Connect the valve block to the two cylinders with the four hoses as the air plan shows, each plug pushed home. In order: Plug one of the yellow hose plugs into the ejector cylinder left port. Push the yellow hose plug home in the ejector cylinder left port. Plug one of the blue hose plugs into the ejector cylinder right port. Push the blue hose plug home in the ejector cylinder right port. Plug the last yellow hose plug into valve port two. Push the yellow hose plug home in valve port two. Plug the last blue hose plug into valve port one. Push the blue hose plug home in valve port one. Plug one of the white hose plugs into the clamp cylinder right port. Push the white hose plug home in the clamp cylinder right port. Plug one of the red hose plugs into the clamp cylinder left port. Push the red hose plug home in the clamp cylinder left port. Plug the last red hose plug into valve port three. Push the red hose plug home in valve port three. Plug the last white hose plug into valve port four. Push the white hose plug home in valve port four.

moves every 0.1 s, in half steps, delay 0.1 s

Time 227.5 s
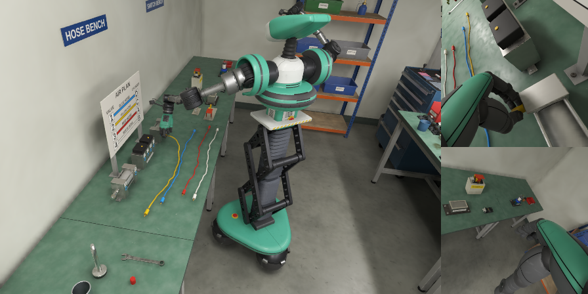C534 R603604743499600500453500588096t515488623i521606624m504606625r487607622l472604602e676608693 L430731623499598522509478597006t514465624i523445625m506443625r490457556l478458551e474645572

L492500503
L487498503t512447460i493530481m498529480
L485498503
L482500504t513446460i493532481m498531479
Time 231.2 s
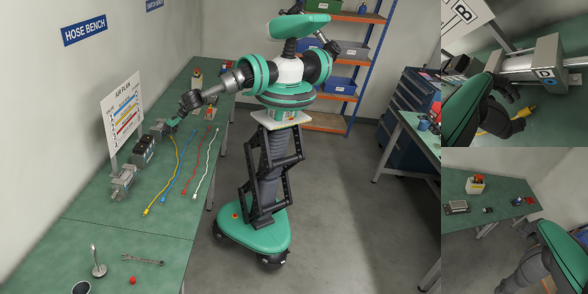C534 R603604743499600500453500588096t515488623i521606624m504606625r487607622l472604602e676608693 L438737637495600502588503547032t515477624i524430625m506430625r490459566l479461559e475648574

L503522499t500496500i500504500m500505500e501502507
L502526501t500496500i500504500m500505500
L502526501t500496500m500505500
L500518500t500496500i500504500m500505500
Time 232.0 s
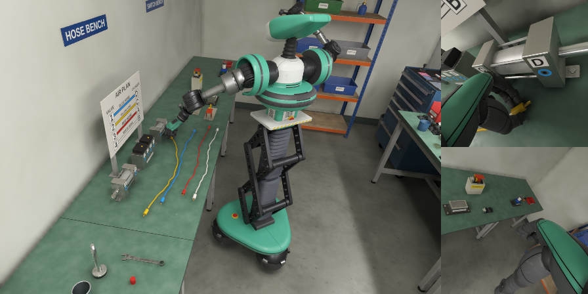C534 R603604743499600500453500588096t515488623i521606624m504606625r487607622l472604602e676608693 L439743637496600502589502546013t515469625i524439625m506441626r490459566l479461559e476650576

Li500504500
hold
Lt501481494i499506497m499509496r500500499
Lt505459480i497517492m498520490r500500497l500500498
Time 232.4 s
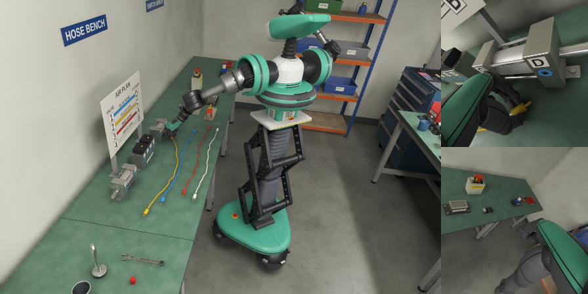C534 R603604743499600500453500588096t515488623i521606624m504606625r487607622l472604602e676608693 L438743637496600502589502546013t515469624i524442625m506441625r490459566l479461559e476650576

L500498500t509445462i495526486m498528483
L498492499t509446460i494527485m497528482r500500497l501500497
L500480500500496500500i494527485m495529481r500500497
L507480495499492497500t509455465r500500497l501499497
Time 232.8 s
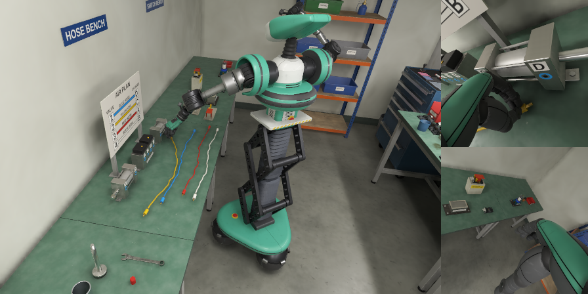C534 R603604743499600500453500588096t515488623i521606624m504606625r487607622l472604602e676608693 L438741637496600503588503547000t515451618i523449622m506448623r490460563l479461557e476650575

L511470497503484495500t509463470i495522487m498524484r500500497
L519462494504476493500t500513507i501493503m501496503r500500499l500500499
L519470494503478495500t500507506i501497503m501500503r500500506l499501505
L511486497i500499502m501501502
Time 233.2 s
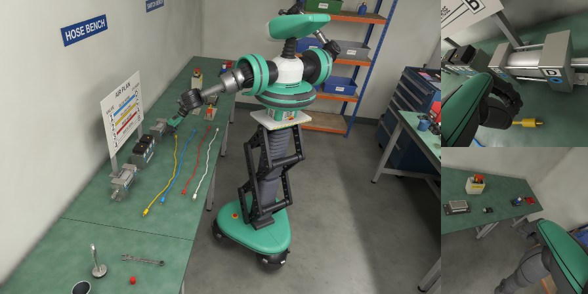C534 R603604743500600500453500588096t515488623i521606624m504606625r487607622l472604602e676608693 L442735636499600504582498558000t515453621i524445624m506448624r491460560l479461554e475648573

Li500504500l500500504
Lt500497499i499505499m499504498
Lt500495499i499503499m499504498r500500498l501500498
L503498504500506500500t500500499i500498500m500499499
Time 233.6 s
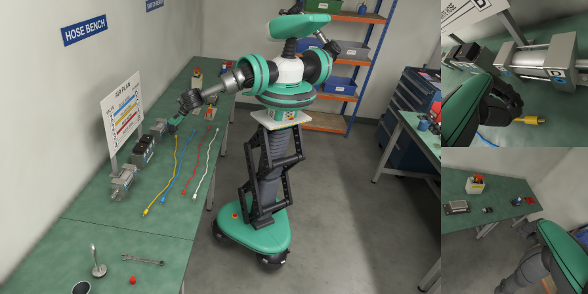C534 R603604743499600500453500588096t515488623i521606624m504606625r487607622l472604602e676608693 L442734635500600504580498560000t516456624i524447625m506449626r490460566l479461559e475647573

L506496505499516502500t499511501i501490500m500489500r500500499l500500499
L508498506499524502500t499520501i501485500m500482500r500500501l500500502
L509500509498530504500t499519501i500486500m500484500l500500502
L509504509498534504500
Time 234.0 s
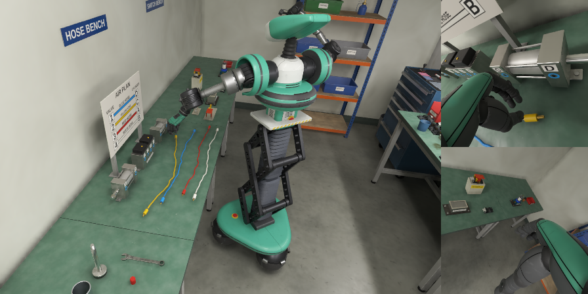C534 R603604743499600500453500588096t515488623i521606624m504606625r487607622l472604602e676608693 L443734637499600503587499549019t515469625i524435625m506436625r491460565l479461559e474646572

L507506508498534504500
L506508505499532502500
L506508505499530502500
L504510505501524503500
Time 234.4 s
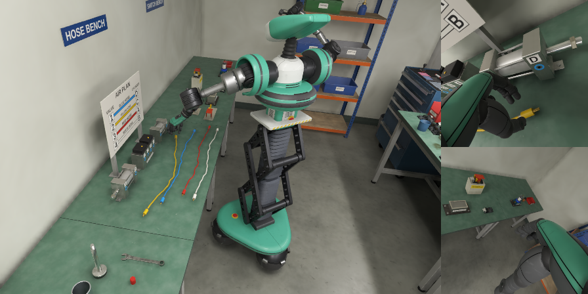C534 R603604743499600500453500588096t515488623i521606624m504606625r487607622l472604602e676608693 L445735638498600503597502526032t515477625i524430625m506430625r491460565l479461559e474645569

L504512502501516503500
L502508501500508500500
hold
L500500500500500500500
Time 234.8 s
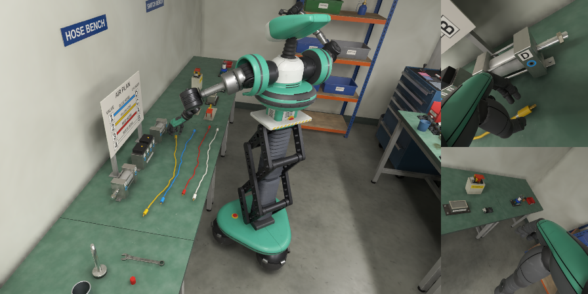C534 R603604743499600500453500588096t515488623i521606624m504606625r487607622l472604602e676608693 L446737639497600503599503516032t515477625i524430625m506430625r491460565l479461559e474645568

hold
Lt500496500i500502500m500502500
L502504501t500493500i500505500m500505500
L502512501500498500500i500505500
L500522500t500494500i500505500m500505500
L498526499t500495500i500505500m500505500
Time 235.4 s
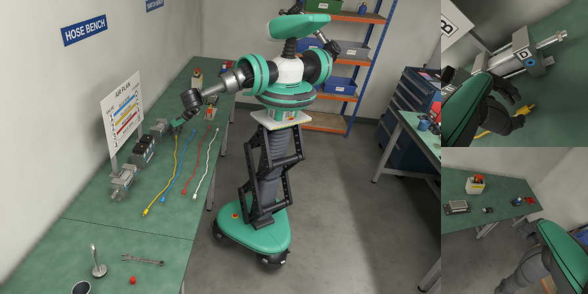C534 R603604743499600500453500588096t515488623i521606624m504606625r487607622l472604602e676608693 L446739639497600503599503516022t515471625i524434625m506434625r491460565l479461559e475646569

L500522500t500495500i500505500m500505500
L500516500t500495500i500505500m500505500
Lt500495500i500505500m500505500
L501504498t501491497i499504498m500504498
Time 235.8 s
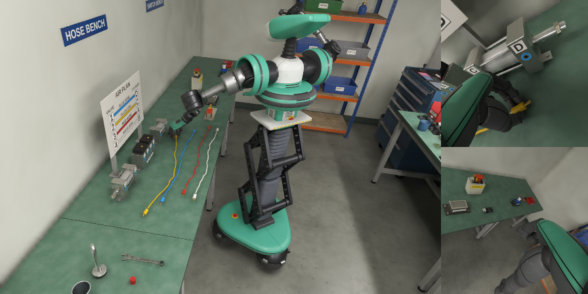C534 R603604743499600500453500588096t515488623i521606624m504606625r487607622l472604602e676608693 L446743639497600503599503517012t515467625i524439626m506439626r491460565l479461559e476648570

Lt504468484i497515493m499515492r499500498l500499498
Lt508450466i495525487m498524485r500500497l501500497
Lt510446458i494529484m498528482r500500497l501500497
Lt510447459i494530484r500500497l501500497
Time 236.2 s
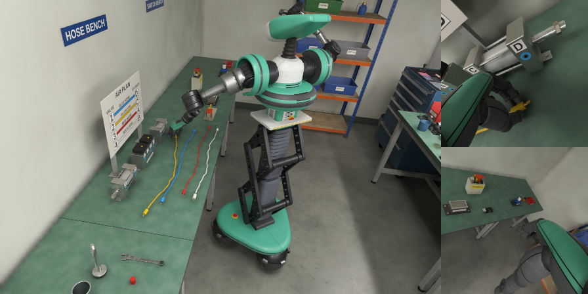C534 R603604743499600500453500588096t515488623i521606624m504606625r487607622l472604602e676608693 L446743639497600503599503517008t515464624i524441625m507441625r490460564l479461558e476648570

Lt510448460r500500497
Lr500500497l500500498
Lm498529481r500500497l500500498
hold
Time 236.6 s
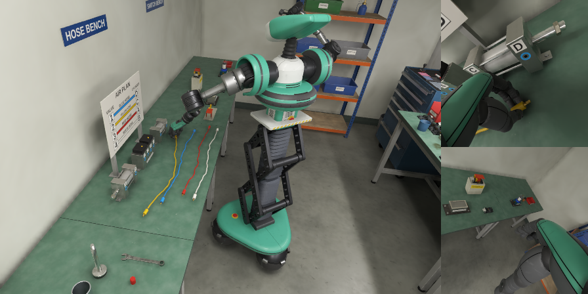C534 R603604743499600500453500588096t515488623i521606624m504606625r487607622l472604602e676608693 L446743639497600503599503517007t515463624i524441625m506441625r490460559l479461554e476648570

Lr500499498l500499498
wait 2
L499498497r499499499l500499499
L499494497498498499500
L501484498500494500500
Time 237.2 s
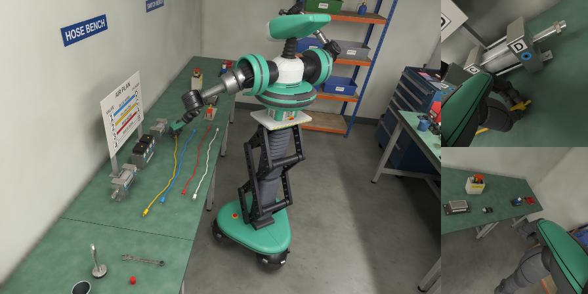C534 R603604743499600500453500588096t515488623i521606624m504606625r487607622l472604602e676608693 L446743639497600503599503517007t515463624i524441625m507441625r490459557l478459552e476648570

L503474499501488498500r500499499l500499499
L505470498502478496500
L506472496501472494500
L509474496501468494500e495494509
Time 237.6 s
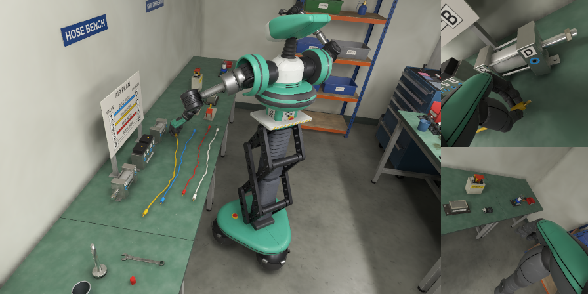C534 R603604743499600500453500588096t515488623i521606624m504606625r487607622l472604602e676608693 L447738638498600503596501529007t515463624i524441625m507441625r490458556l478458551e475647570

L512478495501466494500e497494510
L513480493503466495500
L515482492503468495500
L516484490501468494500
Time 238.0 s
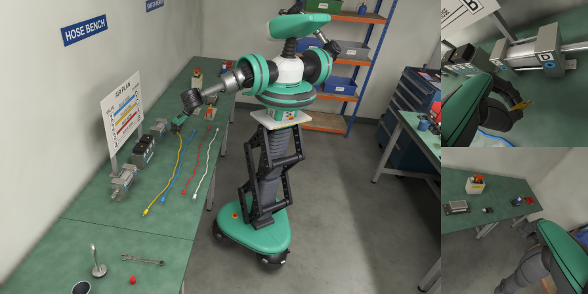C534 R603604743499600500453500588096t515488623i521606624m504606625r487607622l472604602e676608693 L449733637502600505586496551007t515463624i524441625m507441625r490458556l478458551e475646571

L516484490501468494500
L518486491501466494500
L520488488501468494500
L520490488503470495500
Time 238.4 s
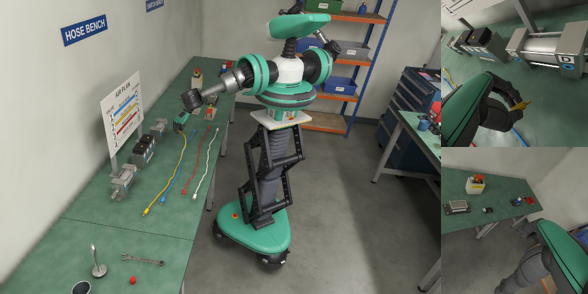C534 R603604743499600500453500588096t515488623i521606624m504606625r487607622l472604602e676608693 L453730635505600507571492570007t515463624i524441625m507441625r490458556l478458551e475647572

L519490485503472495500
L518492482500480496500
L513492480499488497500
L507496486
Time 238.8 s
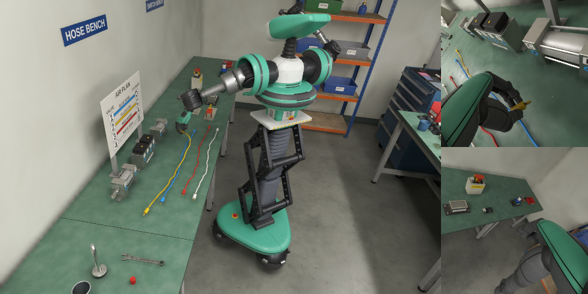C534 R603604743499600500453500588096t515488623i521606624m504606625r487607622l472604602e676608693 L457728632507599508557489581007t515463624i524441625m507441625r490458556l478458551e475646570

L503498495500498500500
hold
hold
L488502489503492499500
L474506480505482498500
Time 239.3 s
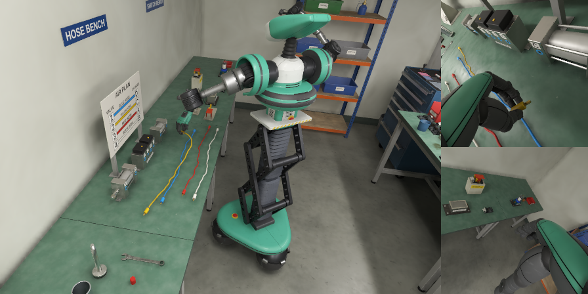C534 R603604743499600500453500588096t515488623i521606624m504606625r487607622l472604602e676608693 L458728630506599509556489582007t515463624i524441625m507441625r490458556l478458551e475646569

L465506475505474498500
L463506476507472499500
L461506480507470499500
L460506486507470499500
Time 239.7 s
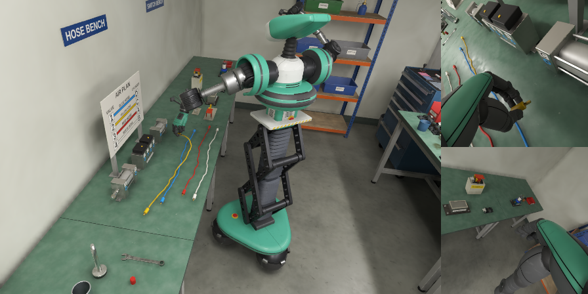C534 R603604743499600500453500588096t515488623i521606624m504606625r487607622l472604602e676608693 L451729626506599514541485590007t515463624i524441625m507441625r490458556l478458551e474644566

L458504490507470499500
L454504492507470499500
L450504497507478499500
L453504500504486500500e497502519
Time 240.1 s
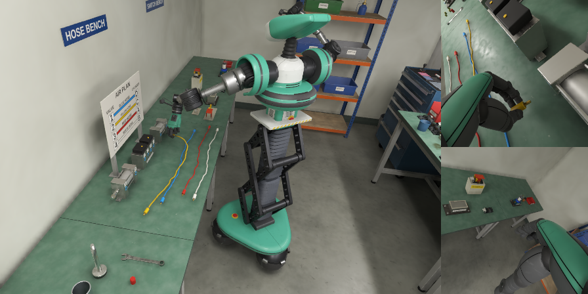C534 R603604743499600500453500588096t515488623i521606624m504606625r487607622l472604602e676608693 L442731624503598520519480596007t515463624i524441625m507441625r490458556l478458551e474645567

L463502501
L479500502
hold
hold
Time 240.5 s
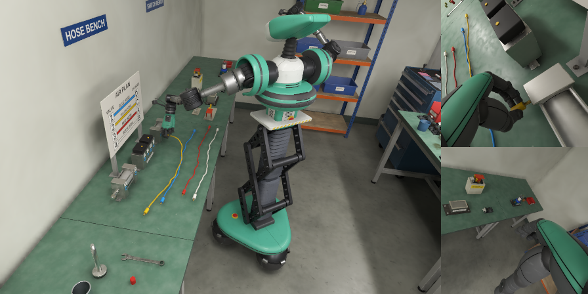C534 R603604743500600500453500588096t515488623i521606624m504606625r487607622l472604602e676608693 L434731624502598522513478597007t515463624i524441625m507441625r490458556l478458551e474645570

L500500500
hold
hold
L495498497500498500500
L490496497500496500500
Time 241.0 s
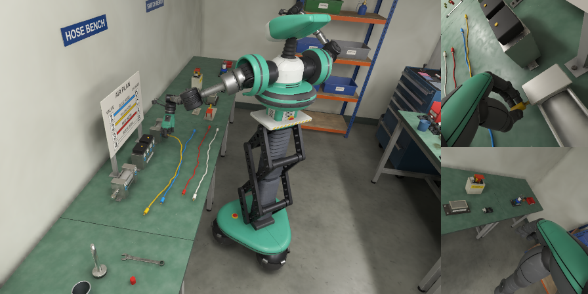C534 R603604743499600500453500588096t515488623i521606624m504606625r487607622l472604602e676608693 L433731624501598522514478597007t515463624i524441625m507441625r490458556l478458551e474645571

L489496499
L493498501
L493500501t510449461i494530483m497529480r500499500
L493500501
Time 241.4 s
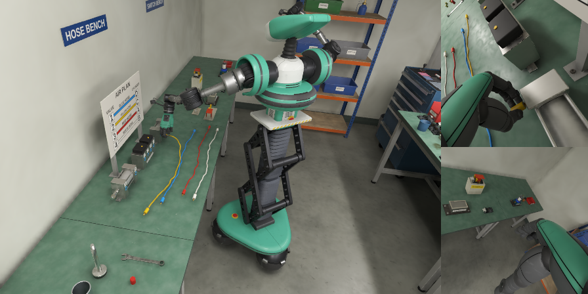C534 R603604743499600500453500588096t515488623i521606624m504606625r487607622l472604602e676608693 L431731624501598522512478597007t515463624i524441625m507441625r490458556l478458551e474645571

hold
hold
hold
L497500501
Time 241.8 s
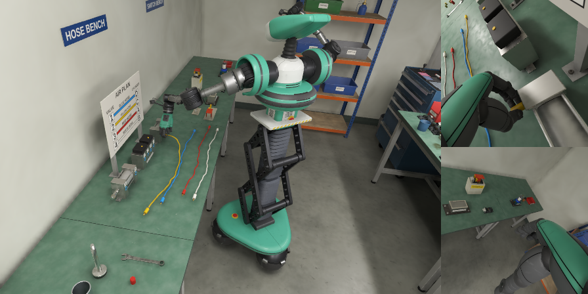C534 R603604743499600500453500588096t515488623i521606624m504606625r487607622l472604602e676608693 L431731624501598522512478597007t515463624i523441625m507441625r490457556l478458551e474646572

L496500500
L495498502
L495498502
hold
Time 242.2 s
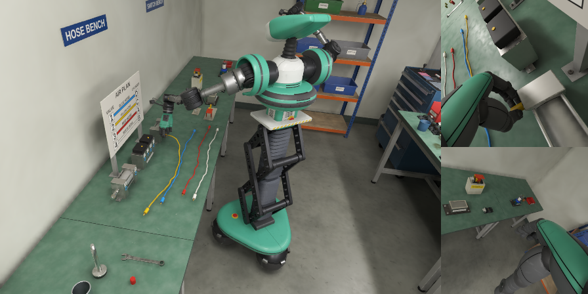C534 R603604743499600500453500588096t515488623i521606624m504606625r487607622l472604602e676608693 L430731624501598522512478597007t515463624i523441625m507441625r490457556l478458551e474646573

hold
L493500501
hold
L490498502
hold
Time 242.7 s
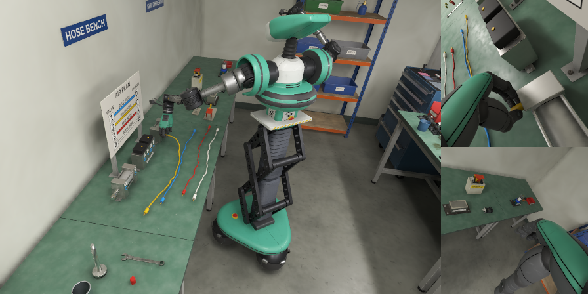C534 R603604743499600500453500588096t515488623i521606624m504606625r487607622l472604602e676608693 L430731624501598522512478597007t514463624i523441625m507441625r490457556l478458551e474646573

hold
L490500502
L489500503
L487498503
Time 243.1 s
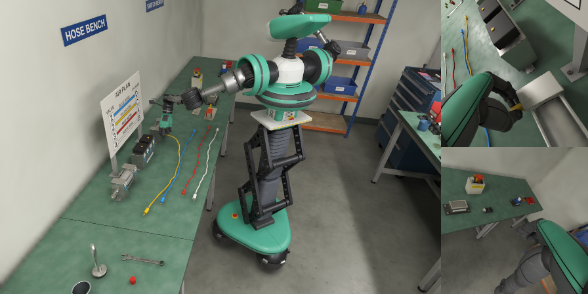C534 R603604743499600500453500588096t515488623i521606624m504606625r487607622l472604602e676608693 L430731624502598522512478597007t514463623i523441625m507441625r490457556l478458551e474646573

hold
hold
hold
hold
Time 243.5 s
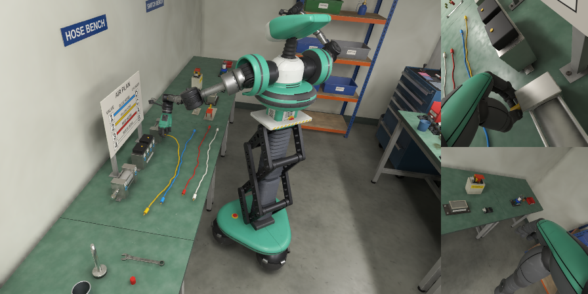C534 R603604743499600500453500588096t515488623i521606624m504606625r487607622l472604602e676608693 L429731625501598522512478597007t514463624i523441625m507441625r490457556l478458551e474646574

L496500500500500500500t505470486i497516494m499516492
L498500499t499500500i500501500m500501500
L500500500t500501500i500499500m500499500
Lt500501500i501499500m499499500
L503500499t501501499i500498499m500498499
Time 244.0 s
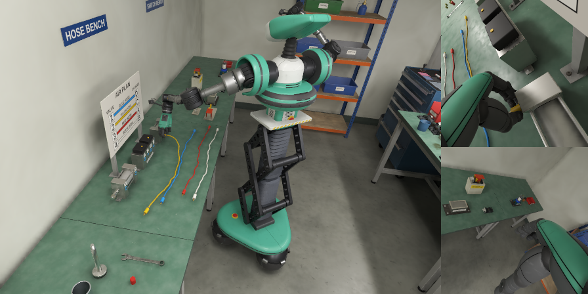C534 R603604743499600500453500588096t515488623i521606624m504606625r487607622l472604602e676608693 L429731624501598521512479597011t514465624i523440626m507439626r490457556l478458551e474646573

L505500498499500497500t501501499i500498499m500498499
L513502497t501506500i500494500m500495500r500502503l500501503
L517506498499500497500i500496500r500503504
L511506497499500497500t500503501i500499501m500498501r500502506l501502506
